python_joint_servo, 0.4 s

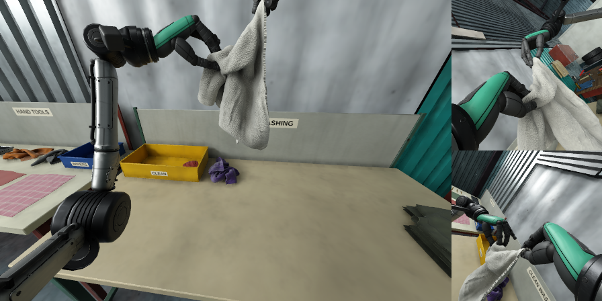R joints 152 33 -112 74 147 -45 -12, 515 -20 1500, 35 44 -83, 52 64 56, 0, tips 13 39 125, 19 51 126, 4 50 126, -13 47 122, -28 49 109. L joints 69 13 -3 93 80 -73 -18, 531 67 1416, 37 -76 -53, -24 48 -84, 3, tips 21 -32 125, 23 -52 126, 4 -48 126, -13 -47 122, -28 -88 110. Torso joints 307. Base. Head 6 24. Camera 122 9 1391, 88 9 -47, 10 -100 -1
right.servo_j([2.656, 0.573, -1.948, 1.285, 2.561, -0.794, -0.217])
right.gripper.move(0.000)
right.move_thumb(0.013, 0.039, 0.125)
right.move_index(0.019, 0.051, 0.126)
right.move_middle(0.004, 0.050, 0.126)
right.move_ring(-0.013, 0.047, 0.122)
right.move_little(-0.028, 0.049, 0.109)
left.servo_j([1.211, 0.229, -0.053, 1.631, 1.391, -1.272, -0.319])
left.gripper.move(0.003)
left.move_thumb(0.021, -0.032, 0.125)
left.move_index(0.023, -0.052, 0.126)
left.move_middle(0.004, -0.048, 0.126)
left.move_ring(-0.013, -0.047, 0.122)
left.move_little(-0.028, -0.088, 0.110)
torso.move(0.307)
base.move(0.000, 0.000, 0.000)
head.move(0.098, 0.421)

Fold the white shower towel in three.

right.servo_j([2.660, 0.574, -1.952, 1.286, 2.568, -0.793, -0.224])
right.move_thumb(0.018, 0.063, 0.115)
right.move_index(0.019, 0.037, 0.120)
right.move_middle(0.005, 0.043, 0.123)
right.move_ring(-0.013, 0.048, 0.122)
left.servo_j([1.213, 0.228, -0.053, 1.630, 1.392, -1.273, -0.318])
left.gripper.move(0.000)
left.move_thumb(0.019, -0.060, 0.113)
left.move_index(0.019, -0.033, 0.119)
left.move_middle(0.005, -0.040, 0.121)
left.move_ring(-0.013, -0.048, 0.122)
left.move_little(-0.028, -0.089, 0.110)
